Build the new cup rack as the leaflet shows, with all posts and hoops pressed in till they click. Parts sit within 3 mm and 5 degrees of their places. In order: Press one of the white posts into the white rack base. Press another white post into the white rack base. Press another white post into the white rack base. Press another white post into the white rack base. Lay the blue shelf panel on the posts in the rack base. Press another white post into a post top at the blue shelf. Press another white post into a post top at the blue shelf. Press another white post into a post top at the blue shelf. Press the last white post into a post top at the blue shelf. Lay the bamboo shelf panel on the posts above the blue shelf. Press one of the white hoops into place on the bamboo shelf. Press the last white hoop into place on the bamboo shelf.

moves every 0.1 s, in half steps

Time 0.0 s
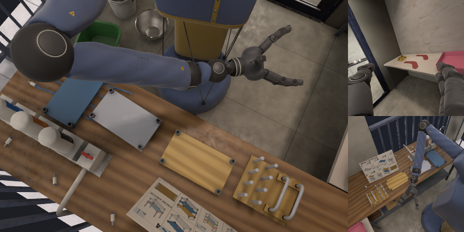C573 R597695360597507523519534408152t500408677i515590678m485590678e433618321

R503498501t500501500i500499500m500499500
R500500494499502503500t500509500i500491500m500491500
R498504482496506506500t500512500i500488500m500488500
R492506467494512513500t500511499i500489499m500489499
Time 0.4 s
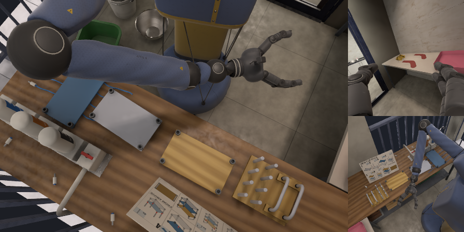C573 R597696357598510519515533407138t500419677i515579679m485579679e433617322

R488510449493518517500t500508499i500490499m500490499e490440519
R486510437491520522500t500506500i500489500m500489500e496424525
R486512431492522526500t500506500i500488500m500488500e499418528
R485512427492524526500t500506500i500488500m500488500e489432527
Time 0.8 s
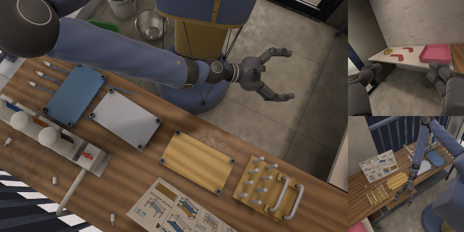C573 R593699342596527504496529404115t500427677i515565678m485565678e432602327

R485514427493524528500t500507500i500488500m500488500e483452525
R483514423494524530500t500508500i500488500m500488500e501440527
R483514423496524529500t500509500i500488500m500488500e527420529
R484514425497522529500t500509500i500488500m500488500e547414530
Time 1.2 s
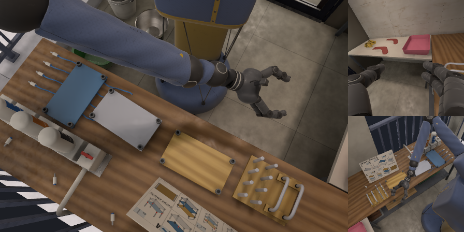C573 R588703325588545487475523406091t500437677i515551678m485551678e433589332

R485514427498522530500t500509500i500488500m500488500
R485514423500524530500t500510500i500488500m500488500e537444521
R485514423502524529500t500510500i500488500m500488500e529464515
R483516421503522531500t500511500i500495500m500495500e546458515
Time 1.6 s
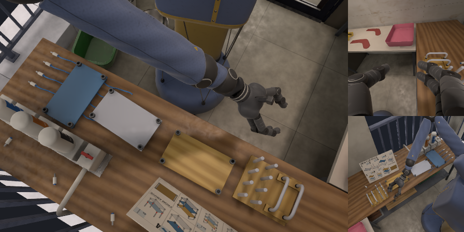C573 R583707308574562474456517412065t500449677i515537678m485537678e441577337

R483514421504522530500t500512500i500495500m500495500e568448518
R486514424505522526500t500512500e551474505
R486516426503522520500t500507500i500499500m500499500e522508490
R487514439501518515500t500508498i500491498m500491498e514516486
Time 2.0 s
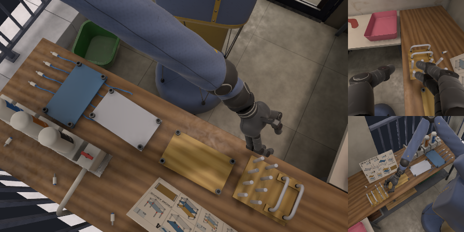C573 R579711291558574467440511420049t500462677i515534678m485534678e450572338

R490510455501514508500t500504500i500499500m500499500e516508492
R496504476t500509498i500494499m500494499
Rt500518495i500488497m500488497
R503498501498502501500t500499501i500502501m500502501
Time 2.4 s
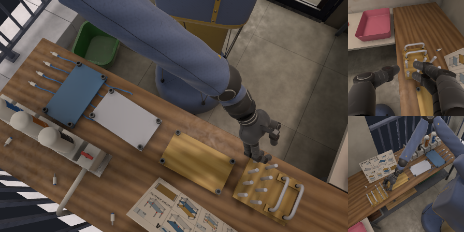C573 R577712286555576464437510423025t500476673i515524676m485524676e452573337

hold
hold
Ri500504500m500504500
Rt500499500 B498502499
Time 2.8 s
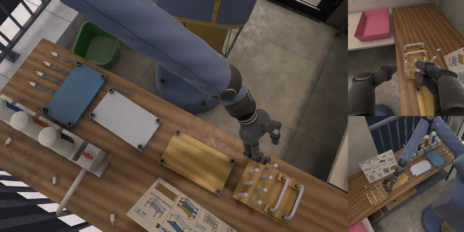C573 R578712286555576464436509424043t500466677i515532678m485532678e452572337

B492506496
B484512491
B477518487
B470523484
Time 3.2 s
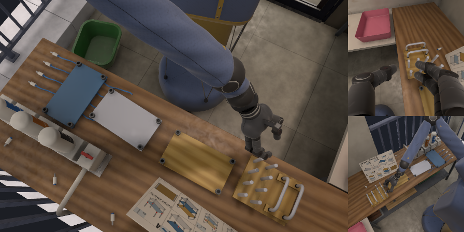C573 R580712291554575462434510426044t500466677i515533678m485533678e456572344

B463528481
R503498501 B458533477
B453537474
B449540473
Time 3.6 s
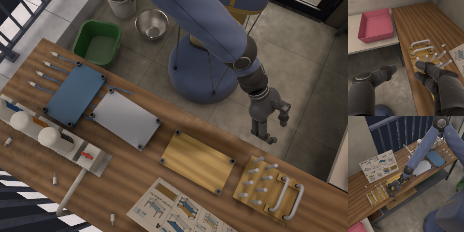C573 R587712304551576458429509430044t500466677i515533678m485533678e466572364

B447541472
B446543471
B446543471
B448541472
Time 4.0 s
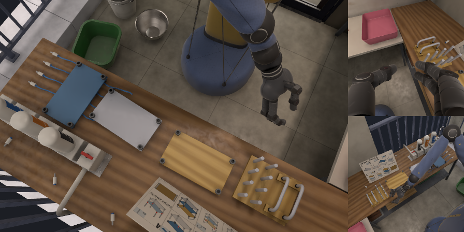C573 R596712318547576454423509437044t500466677i515533678m485533678e480572389

B449540472
B453536475
B458533477
B463529480
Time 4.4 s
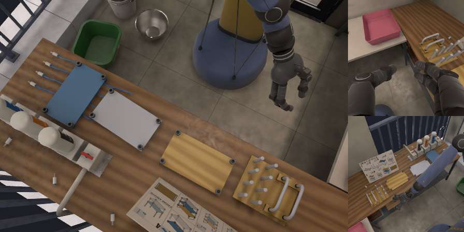C573 R604712330543576451419509443044t500466677i515533678m485533678e495573410

B469524484
B477517488
B485512491
B492506496
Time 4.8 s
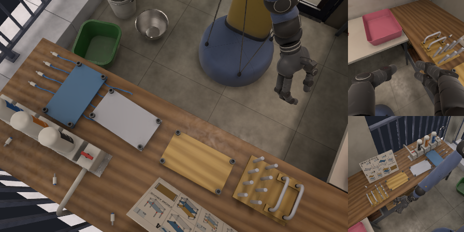C573 R609712335541576449417509446044t500466677i515533678m485533678e503573420

hold
R501498502
hold
hold
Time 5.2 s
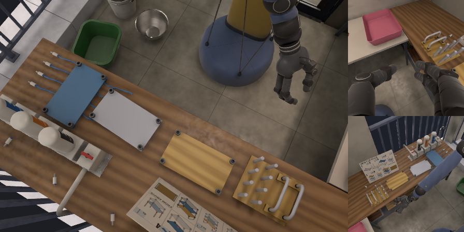C573 R609712335542575449417510445044t500466677i515533678m485533678e504572420

hold
hold
hold
hold
R503504501
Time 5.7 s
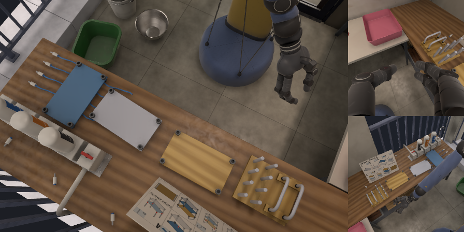C573 R609712335542576449417509445044t500466677i515533678m485533678e504572420

R503514501e497522499
R504530501e497538499
R503544501e497550497
R503550501e497554492
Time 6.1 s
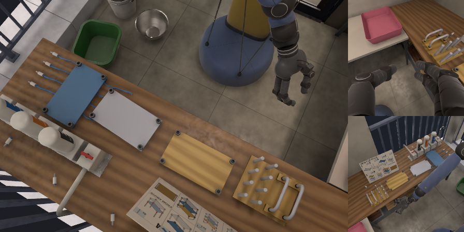C573 R609719335542576449417509445044t500466677i515533678m485533678e504579420

R503546501e498552494
R503542501e497548497
R503538501e497546499
R503538501e497546499
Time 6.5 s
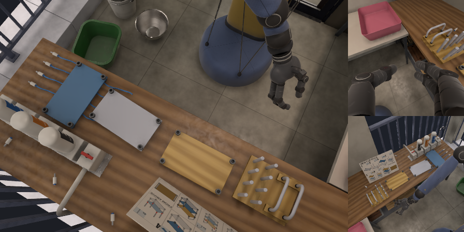C573 R609729335542576449417509445044t500466677i515533678m485533678e503589420

R503538501e497546499
R503538501e497546499
R503538501e497544499
R503530501e499538503
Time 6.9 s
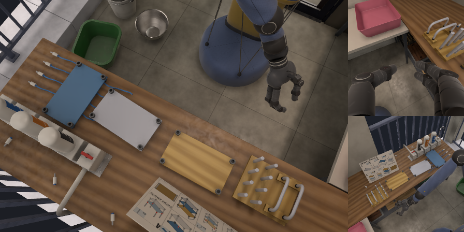C573 R609738335542576449417509445044t500466677i515533678m485533678e503597420

R504516501e499526504
hold
hold
hold
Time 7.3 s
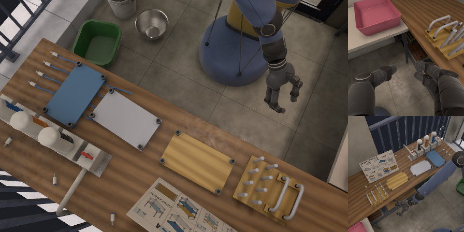C573 R609740335542575449417509445044t500466677i515533678m485533678e504600421

hold
hold
R493502487495504498500
R484506474490508495500
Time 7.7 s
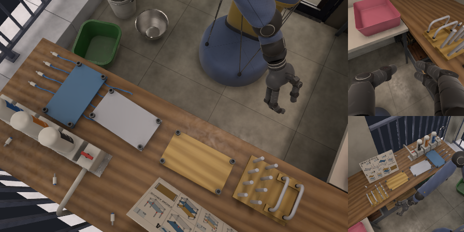C573 R608740334542575448416509446044t500466677i515533678m485533678e503601420

R474512456485514493500
R467514444480518490500e446572481
R463516439475520490500e432596477
R461518438473522490500e446590479
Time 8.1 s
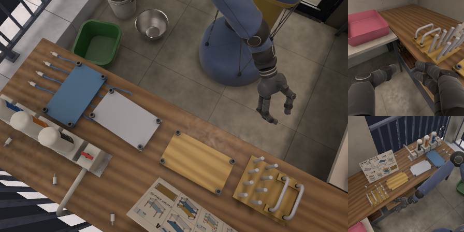C573 R601743323539564434411508456044t500466677i515533678m485533678e493614417

R462518435472522493500
R463518432472524493500
R460516429471524496500
R458518430470524498500e500570470
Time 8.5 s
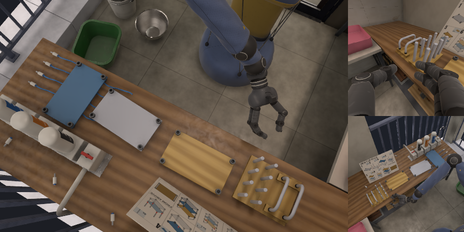C573 R592747308529548417405505470044t500466677i515533678m485533678e488629412

R461518433470524498500e511568466
R468516439472524499500e520566465
R475512454478518499500e522548473
R484506467483512500500
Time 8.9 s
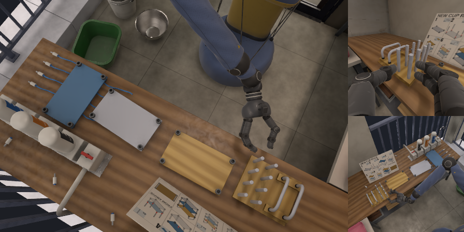C573 R583750294515531406401501485044t500466677i515533678m485533678e491641406

R492502484490508501500
hold
hold
hold
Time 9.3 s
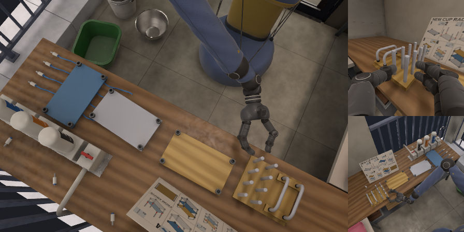C573 R582751292511527404401500488044t500466677i515533678m485533678e493643405

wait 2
R504498501
R506496500
R504496501
hold
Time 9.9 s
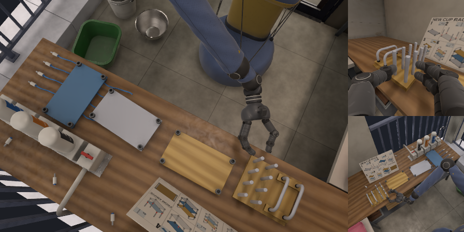C573 R582751292511527404401500488044t500466677i515533678m485533678e493643405

hold
R502500493t500503500i500498500m500498500
R502502482500498500500t500505500i500496500m500496500
R503504473t500505500i500496500m500496500
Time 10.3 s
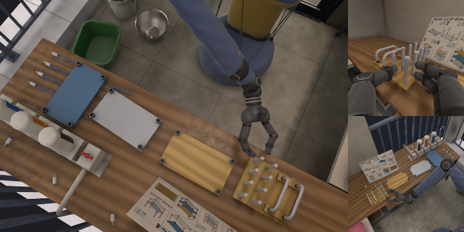C573 R582751289512527405401500487038t500470677i515530678m485530678e494643404

R504502471t500505500i500496500m500496500
R506502475t500505500i500496500m500496500
R507500483t500505500i500496500m500496500
Rt500505500i500496500m500496500
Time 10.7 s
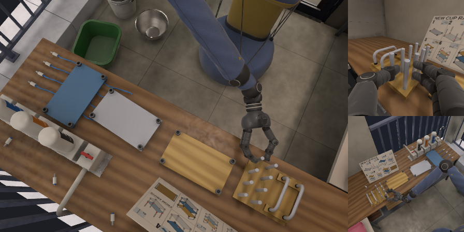C573 R583752284512527405401500487027t500476677i515526678m485526678e496645403

Rt500505500i500496500m500496500
R502498499t500505500i500496500m500496500
R502498499t500505500i500496500m500496500
Rt500505500i500496500m500496500
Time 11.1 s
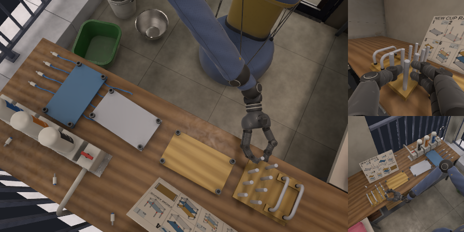C573 R583752284512527405401500487016t500482677i515521678m485521678e496645403

Rt500505500i500496500m500496500
Rt500505500i500496500m500496500
Rt500502500i500496500m500496500
Rt500505498i500496499m500497499
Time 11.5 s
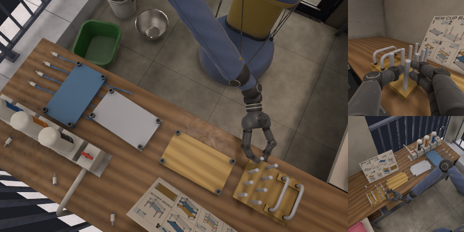C573 R583752284512527405401500487011t500485677i515518678m485518678e496645403

Rt500518491i500487495m500488495
Rt500529484i500479490m500479490
Rt500531482i500476489m500476489
R503496501i500476489m500476489
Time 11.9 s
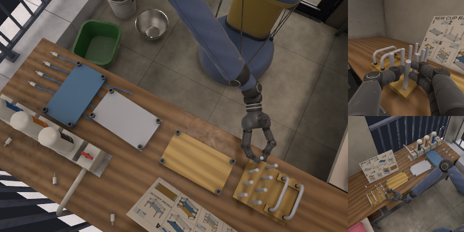C573 R583752284512527405401500487007t500488676i515517677m485517677e496645403

R503482501
R501468502502500499500
R489460504506502500500
R471458508513506502500
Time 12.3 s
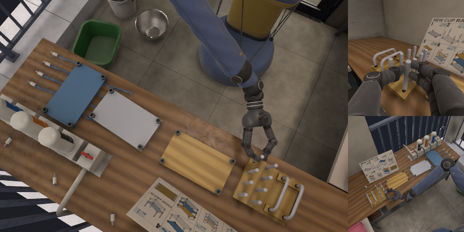C573 R580746285511530405401501488006t500488675i515517677m485517677e493642405

R442460516522510503500
R421470524531512504500
R405476525536514504500
R401482525535516502500
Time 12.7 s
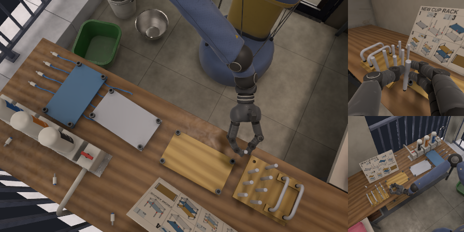C573 R562740290503550414400500497006t500488675i515517677m485517677e482635414

R401486525535516502500
R399490526535516502500e476462534
R399490527526516501500e472470535
R399494527515516501500e462484537
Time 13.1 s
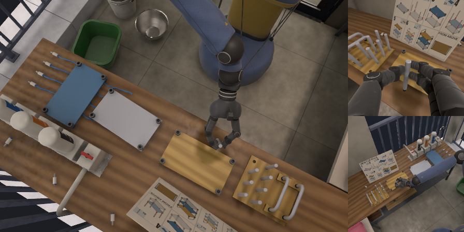C573 R540739297494566426400500508006t500488675i515517677m485517677e474627423

R399496527506516500500e457490541
R399494527503516501500e455496541
R399494527501516502500e455502541
R401494527501514502500e454502544
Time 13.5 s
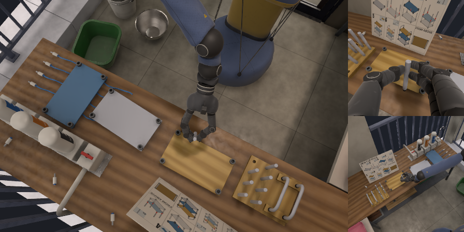C573 R517738303485568428402500520006t500488675i515517677m485517677e464626433

R404494528501514502500e457502545
R402494529501516502500e459504545
R400494529500516500500e459506545
R401494527500514500500e459506546
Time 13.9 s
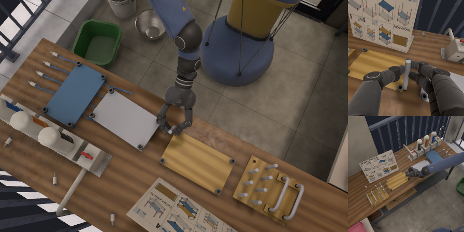C573 R495738309478568430405500530006t500488675i515517677m485517677e455625444

R401494527501514502500e463506545
R402494529501516502500e466508542
R401492527500516500500e454528548
R401492527500516500500e446546551
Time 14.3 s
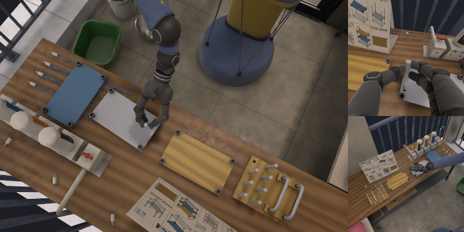C573 R473737316470568433409500541006t500488675i515517677m485517677e446627455

R400496529501514502500
R402494529499514503500
R401492527493516505500
R404494528488516508500
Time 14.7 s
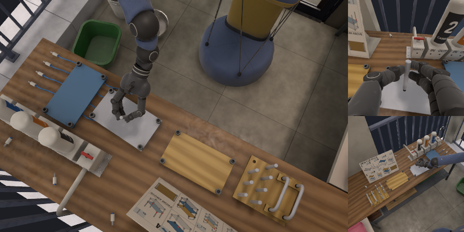C573 R451737322461565435414499550006t500488675i515517677m485517677e438633466

R403498531479514514500e453558559
R401500531474514518500e450568567
R400504529473514518500e458564560
R405502525471514521500t500529484i500476489m500475489e458576562
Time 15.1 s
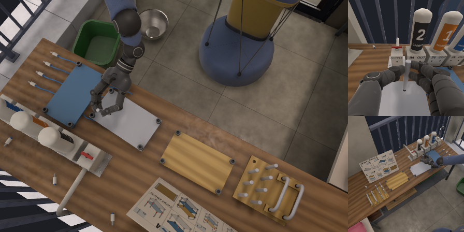C573 R428737328447548430419498559006t500488675i515517677m485517677e429644479

R410512528472514523500e465574551
R422520526475514520500
R448524516482510515500
R474524509487506511500
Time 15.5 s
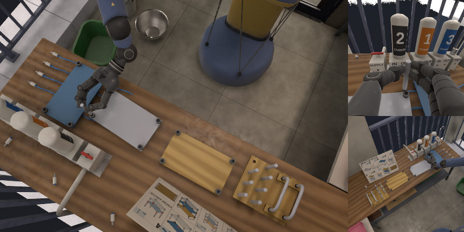C573 R413741333436530429425498567006t500488676i515517677m485517677e424654486

R495514504
hold
R503496501
hold
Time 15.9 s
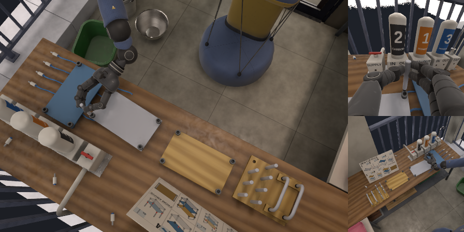C573 R412743333435528429426498567006t500488676i515517677m485517677e424655486

hold
hold
R504496499
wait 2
R504496501
hold
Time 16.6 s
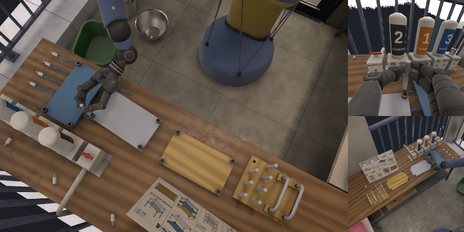C573 R412743333435528429426498567006t500488676i515517677m485517677e424655485

hold
R503498501502500499500
R503500503504500501500
R501502504504500501500
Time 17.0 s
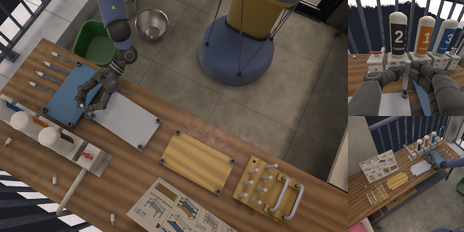C573 R412743333435529429426497567006t500488676i515517677m485517677e424655486

R501504504504500499500
R503504501
R503504501
R503504501
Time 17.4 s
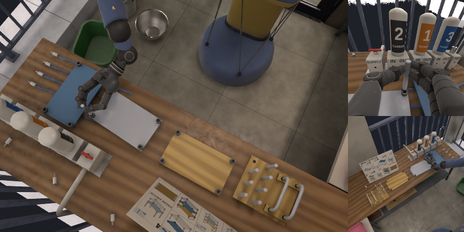C573 R412745333436530430426496567006t500488676i515517677m485517677e424656485

R503506501
R504506501
R504506501
hold
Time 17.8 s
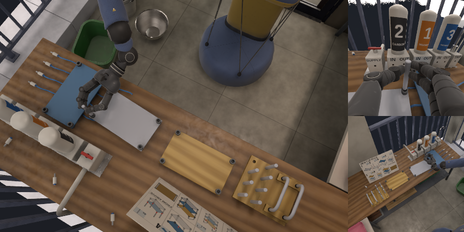C573 R413747333436530430426496567006t500488676i515517677m485517677e424656485

hold
hold
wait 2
R501494502
hold
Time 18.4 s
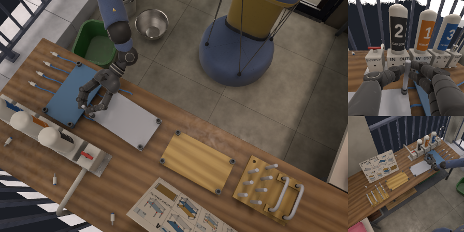C573 R412747333436530430426496567006t500488676i515517677m485517677e424656485

hold
hold
R503504501
R503512501
R503518501
